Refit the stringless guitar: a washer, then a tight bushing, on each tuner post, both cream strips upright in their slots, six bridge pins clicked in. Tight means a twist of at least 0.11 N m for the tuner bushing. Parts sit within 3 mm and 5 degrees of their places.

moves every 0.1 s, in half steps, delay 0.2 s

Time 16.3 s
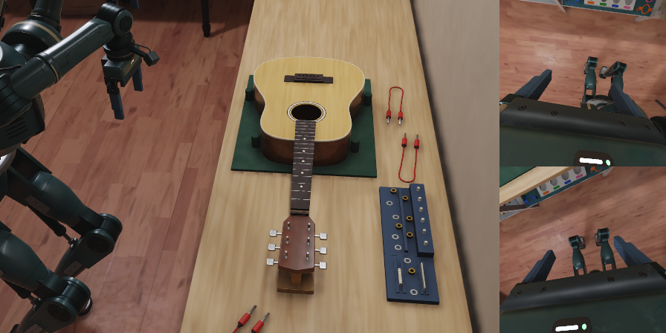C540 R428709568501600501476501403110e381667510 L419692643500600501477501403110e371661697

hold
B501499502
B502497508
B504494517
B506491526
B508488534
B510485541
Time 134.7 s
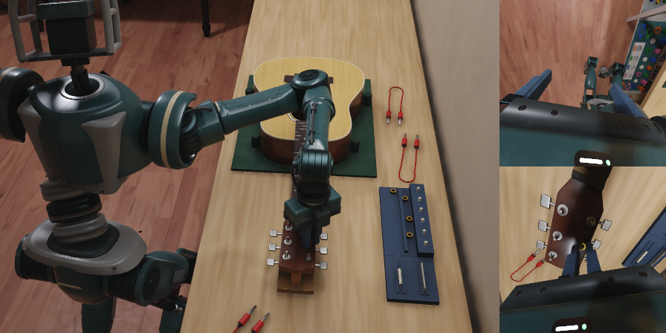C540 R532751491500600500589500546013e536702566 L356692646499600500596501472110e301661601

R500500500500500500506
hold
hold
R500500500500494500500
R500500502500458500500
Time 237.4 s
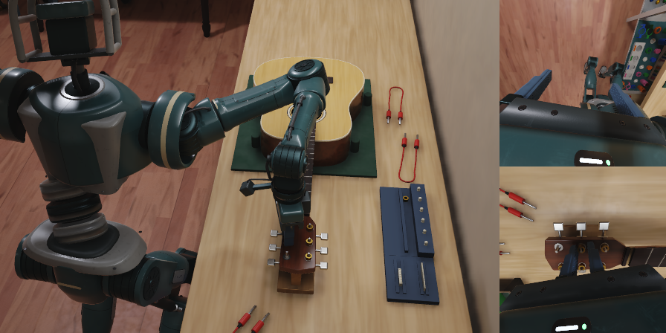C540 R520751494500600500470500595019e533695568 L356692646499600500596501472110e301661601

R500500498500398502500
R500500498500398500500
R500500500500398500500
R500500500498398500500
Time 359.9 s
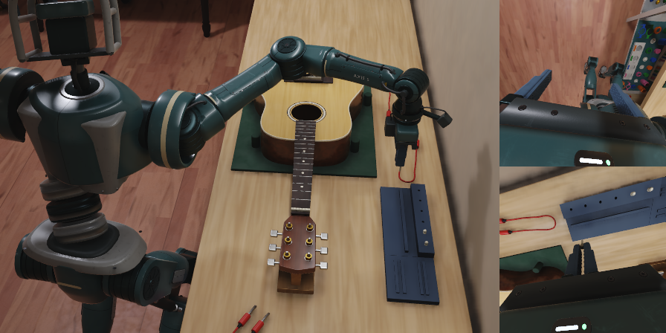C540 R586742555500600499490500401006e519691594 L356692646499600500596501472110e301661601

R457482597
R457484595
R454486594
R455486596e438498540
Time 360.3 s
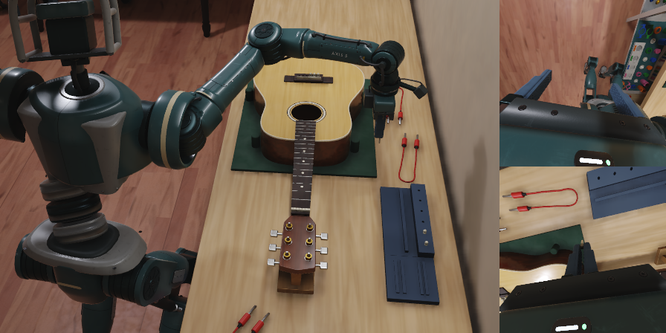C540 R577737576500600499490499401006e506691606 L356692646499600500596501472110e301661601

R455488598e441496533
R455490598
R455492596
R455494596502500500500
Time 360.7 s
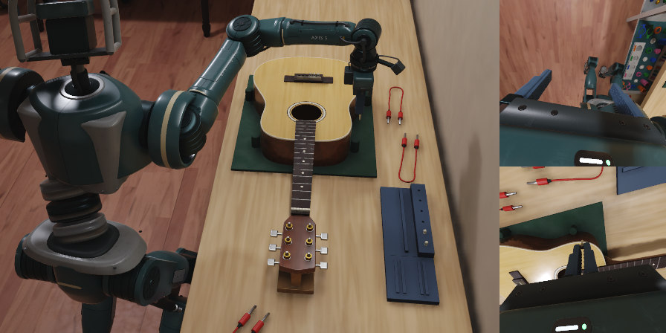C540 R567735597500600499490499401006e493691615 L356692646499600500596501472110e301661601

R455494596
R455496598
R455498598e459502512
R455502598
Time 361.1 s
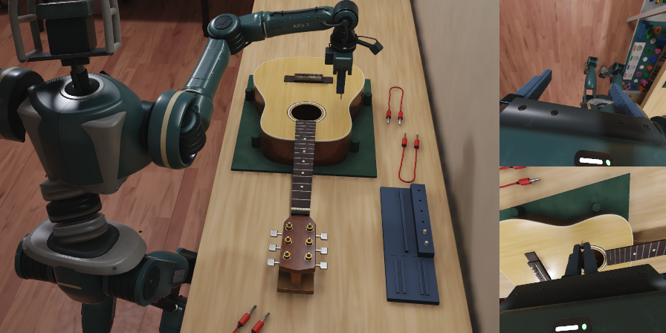C540 R557733618500600500489500401006e482693619 L356692646499600500596501472110e301661601

R455504596
R457508595
R460512591
R462518580
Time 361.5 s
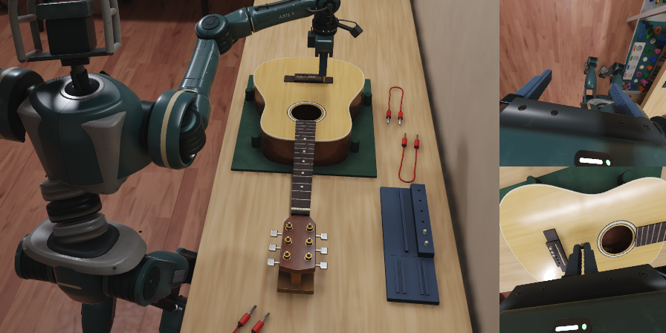C540 R547734640500600500489500401006e475695622 L356692646499600500596501472110e301661601

R472522558
R484520535
R493512518
hold
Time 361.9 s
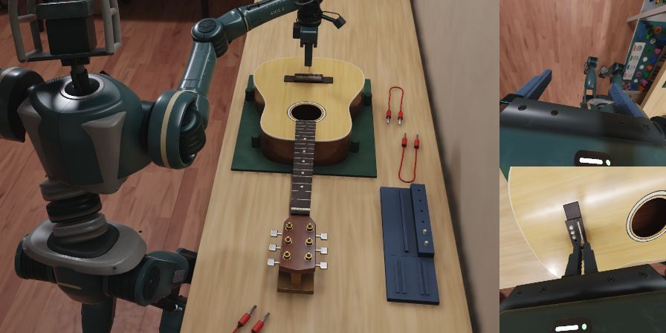C540 R540737655500600500490500401006e474698623 L356692646499600500596501472110e301661601

hold
hold
hold
R501508504
R499514508
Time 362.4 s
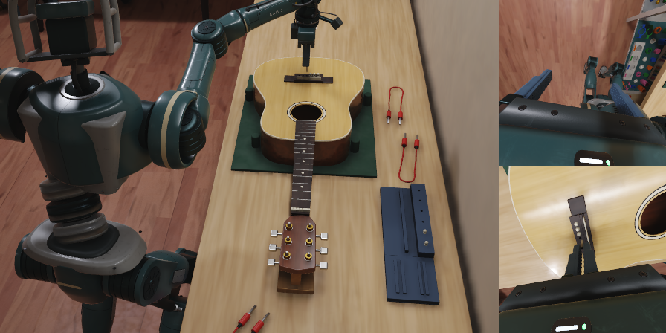C540 R539738656500600500490500401006e474699623 L356692646499600500596501472110e301661601

R499516506
R500512502
R500510500
R500510500
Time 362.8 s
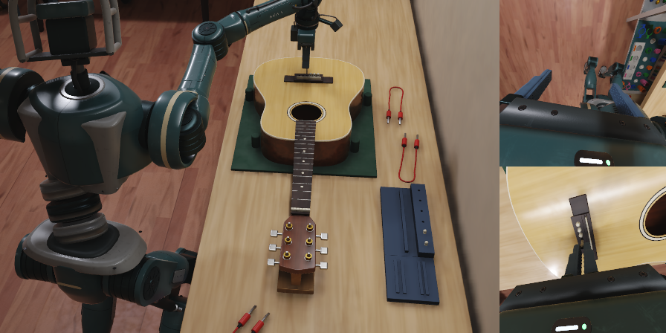C540 R539741658500600500490500401006e474700623 L356692646499600500596501472110e301661601

R500510500e502498502
R500510500e500496500
hold
hold
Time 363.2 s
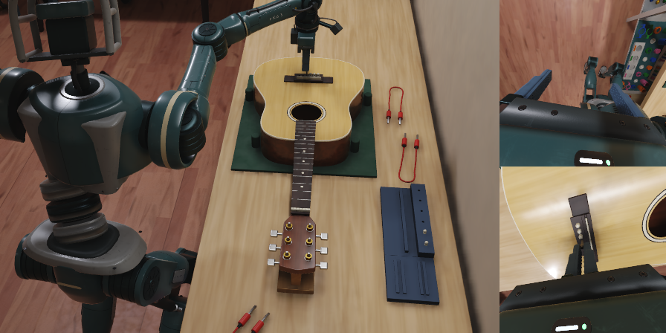C540 R540744658500600500490500401006e474700623 L356692646499600500596501472110e301661601

hold
R500506500
R500512502
R500516500
R500518500
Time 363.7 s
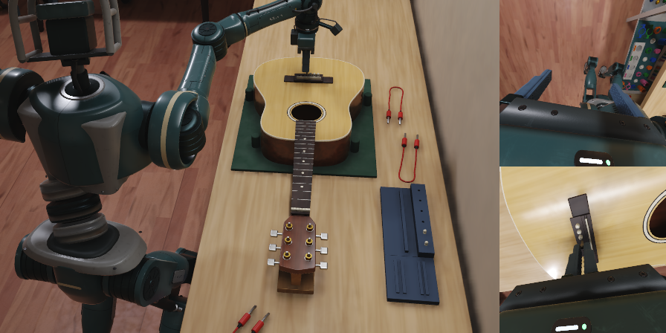C540 R539744658500600500490500401006e473701623 L356692646499600500596501472110e301661601

R500518500
R500514500
R500514500
R500516502
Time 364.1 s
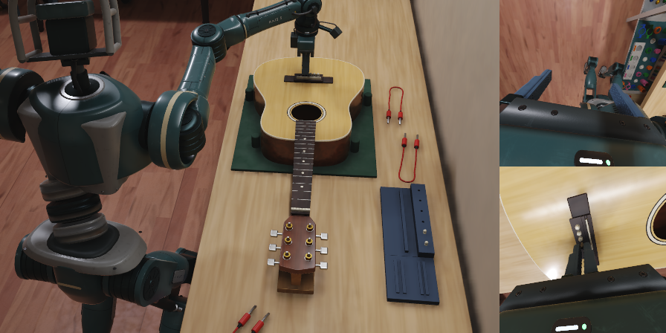C540 R539746658501600500489500401006e473702623 L356692646499600500596501472110e301661601

hold
hold
hold
R500516500
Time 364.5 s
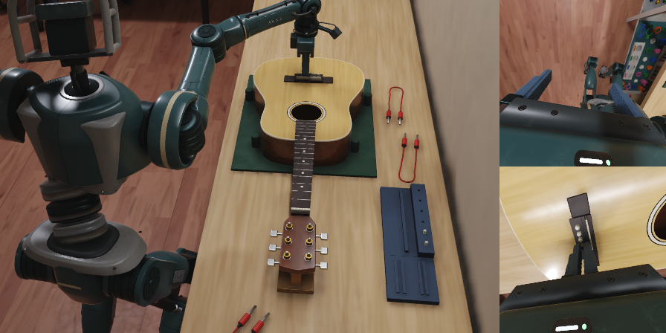C540 R539747658501600500489500401006e473702624 L356692646499600500596501472110e301661601

R500514500
R500512500
R500514500
hold
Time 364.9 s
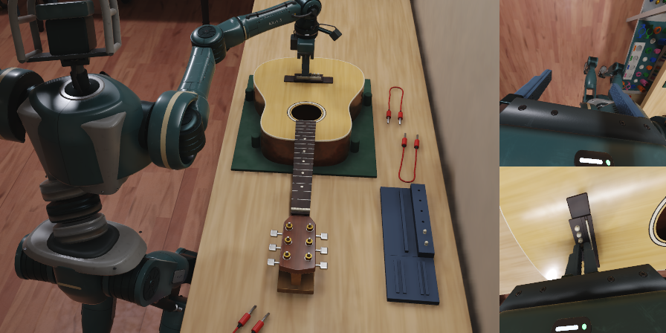C540 R539748658501600500489500401006e473703624 L356692646499600500596501472110e301661601

hold
R500508500
R500502500
R500498500
R500496500
R500494500
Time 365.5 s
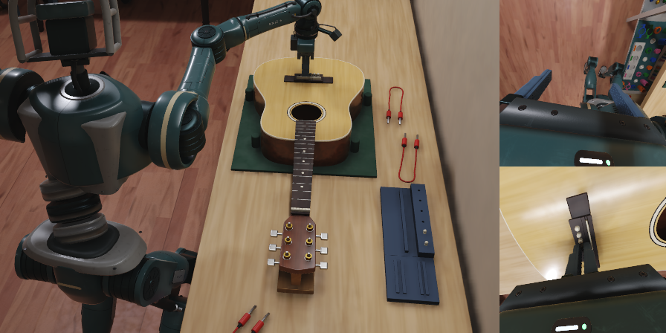C540 R540748658500600500490500401006e473703624 L356692646499600500596501472110e301661601

hold
hold
R500498500500500500509
hold
R500496500500500500509
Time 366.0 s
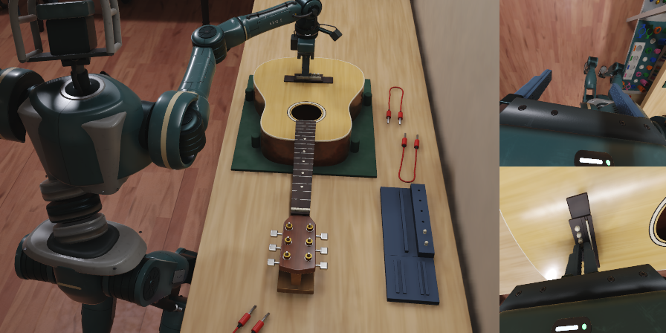C540 R540748658500600500489500401007e473703624 L356692646499600500596501472110e301661601

R500494500500500500509
R500490500
R500488500500500500509
R500490500500500500509
R500494500502500500510
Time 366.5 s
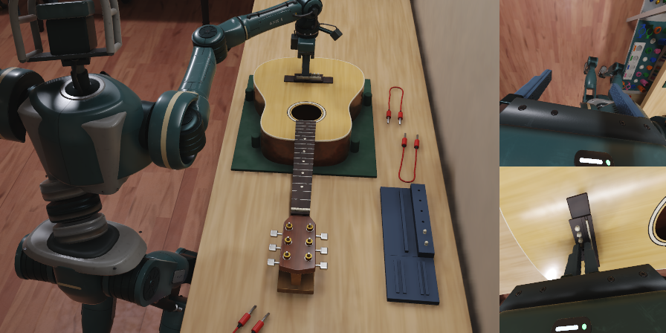C540 R540747658500600500489500401008e474702623 L356692646499600500596501472110e301661601

R500496500500500500508
R500498500
R500494500500500500500
R500490498
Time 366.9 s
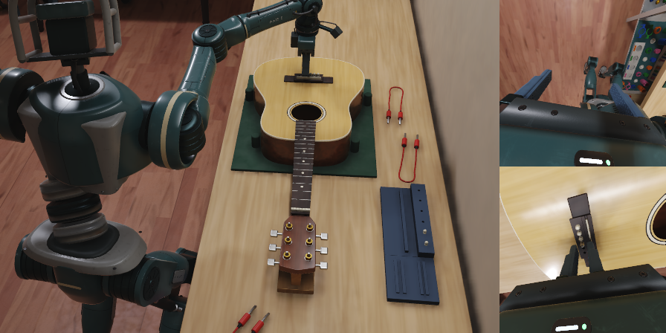C540 R540746658500600500490500401015e474702623 L356692646499600500596501472110e301661601

hold
hold
hold
hold
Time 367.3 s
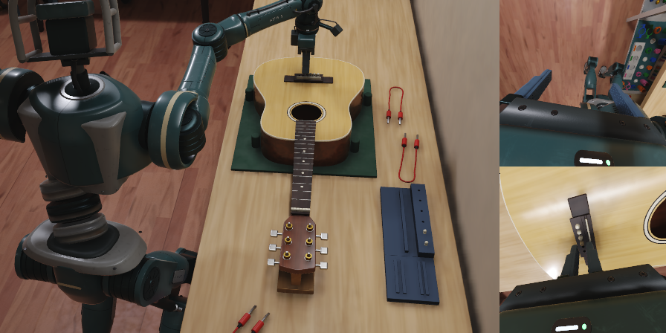C540 R540744658500600500489500401015e474701623 L356692646499600500596501472110e301661601

R505500513
R508502523
R509506515
R503508506
R500510502
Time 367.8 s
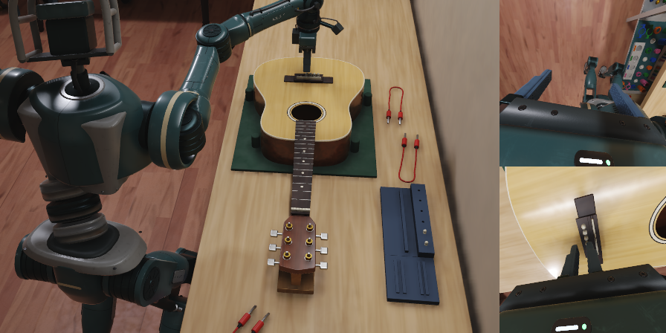C540 R541745660500600500490500401015e477702623 L356692646499600500596501472110e301661601

R500512500
R500510500
R500512500
R500512500
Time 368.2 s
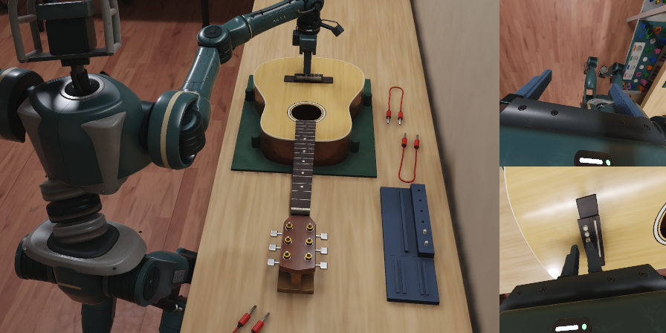C540 R541746661500600500489500401015e477703623 L356692646499600500596501472110e301661601

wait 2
R500498500
R503484495
R513470471
R522468443e495476497
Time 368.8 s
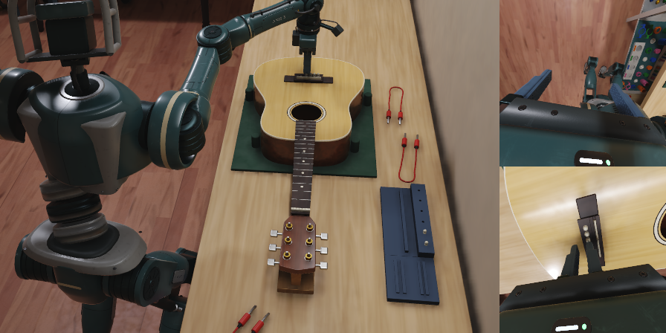C540 R541746661500600500490500401015e477702623 L356692646499600500596501472110e301661601

R531478423e497476496
R538488410
R541494403
R539496403
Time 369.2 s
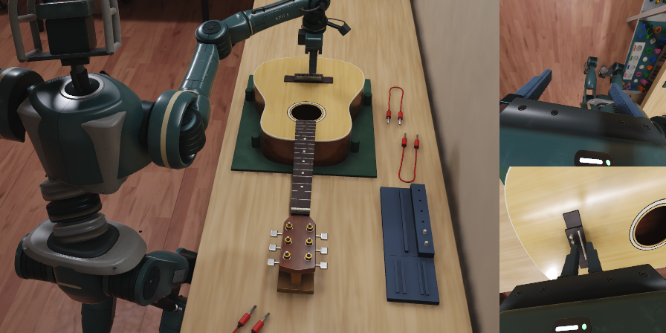C540 R546740647500600501490501401015e477698622 L356692646499600500596501472110e301661601

R539500403
R539502403
R539504403e532490488
R539506403
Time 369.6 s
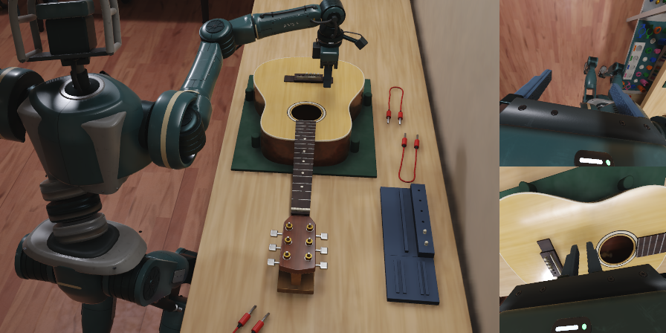C540 R555740626500600501490501401015e482697621 L356692646499600500596501472110e301661601

R539508403
R541510403
R539510403
R539510403e552492472
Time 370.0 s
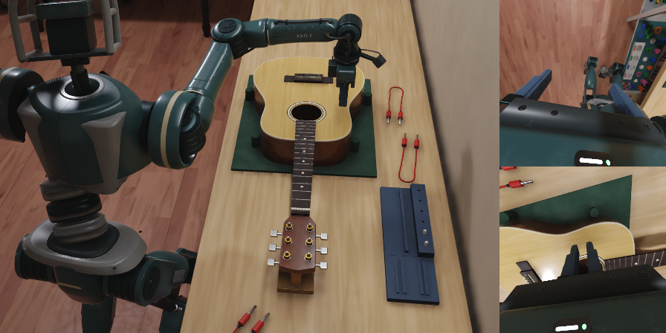C540 R563741604500600501490500401015e492696617 L356692646499600500596501472110e301661601

R539510403
R539512405
R541512405
R539514405
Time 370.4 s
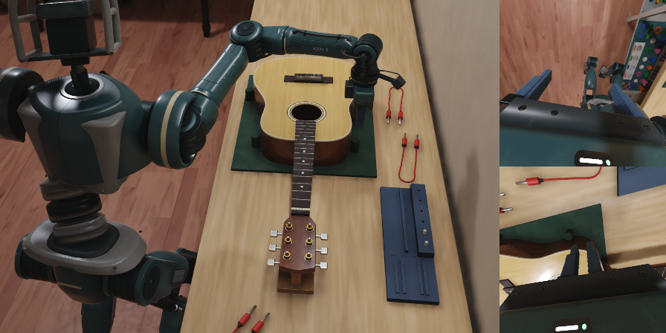C540 R572744583499600501490501401015e504695609 L356692646499600500596501472110e301661601

R539514403
R539516403e557498443
R539516405
R537518406
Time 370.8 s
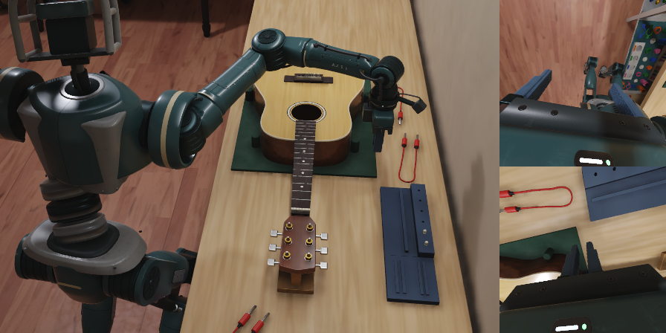C540 R581747562499600500490500401015e517695598 L356692646499600500596501472110e301661601

R539520405
R539520405
R539522405
R538526408
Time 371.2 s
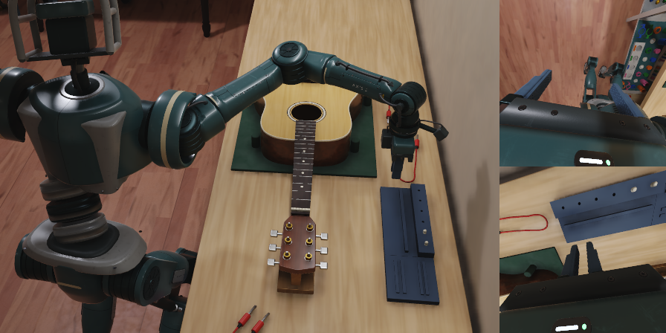C540 R589751541499600501490500401015e529697582 L356692646499600500596501472110e301661601

R535528414
R531530425
R522528445
R514524467
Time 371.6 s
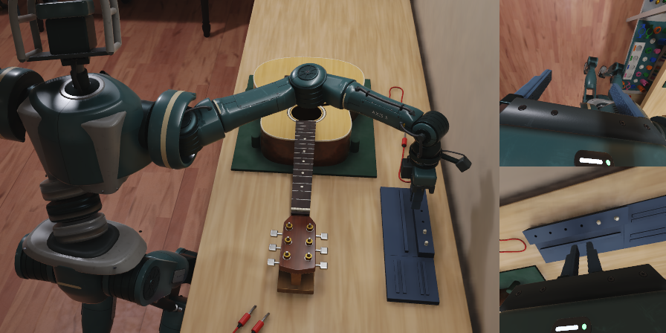C540 R597757521499600500490500401015e537702563 L356692646499600500596501472110e301661601

R508512486
R503504495
R500500500
hold
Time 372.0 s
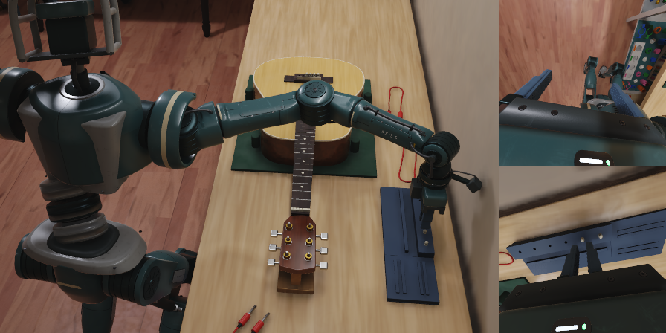C540 R600761515500600500490500401015e538705557 L356692646499600500596501472110e301661601

R500502500
R500514500e500496498
R500524500
R500524500
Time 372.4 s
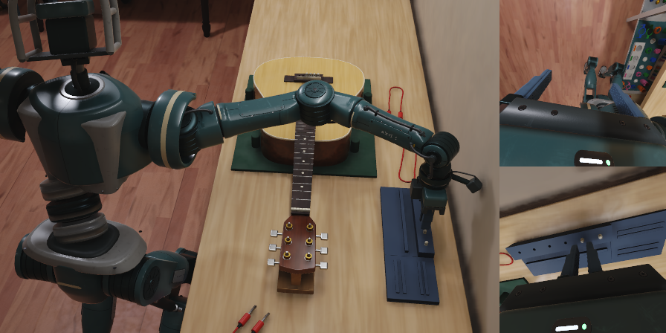C540 R599762515500600500490500401015e538704557 L356692646499600500596501472110e301661601

R498520498
R500514500
R500508502
R500506500
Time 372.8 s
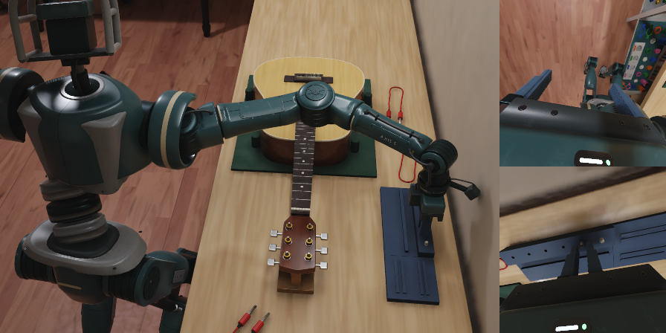C540 R599767515500600500490500401015e538706557 L356692646499600500596501472110e301661601

hold
hold
hold
R500500500500500500485
hold
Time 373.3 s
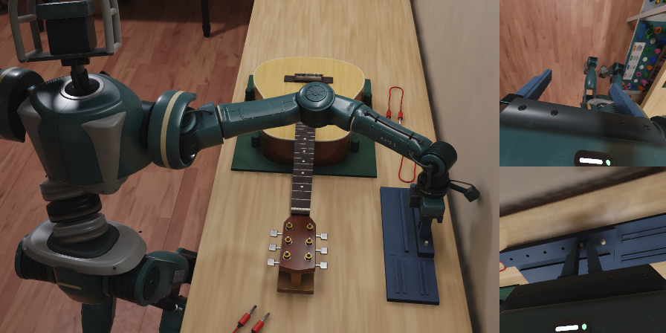C540 R599767515500600500490500401015e538706558 L356692646499600500596501472110e301661601

hold
hold
hold
hold
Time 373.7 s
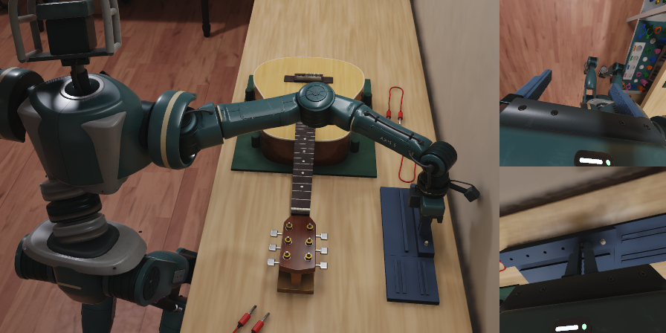C540 R599767515500600500490500401006e538706558 L356692646499600500596501472110e301661601

R500490500
R500478500
R500468500
R499460504
R491450520
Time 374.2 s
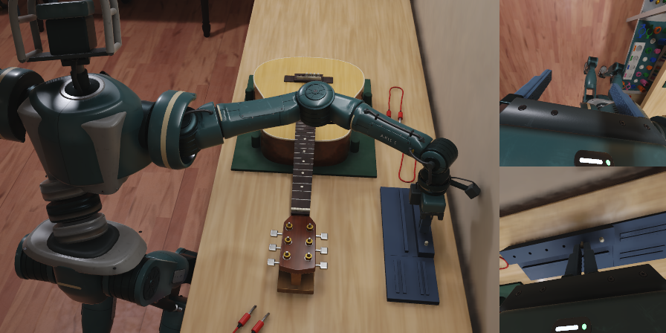C540 R599763515500600500489500401006e538705558 L356692646499600500596501472110e301661601

R483442540
R473444562
R464450580
R460458589e460470589
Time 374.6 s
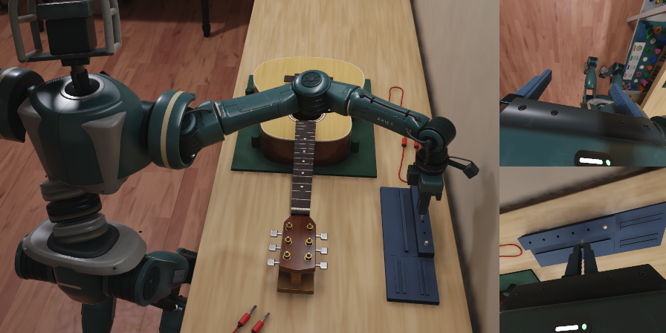C540 R596752523500600500489500401006e535699567 L356692646499600500596501472110e301661601

R460464591
R458470591
R458476593
R457478595
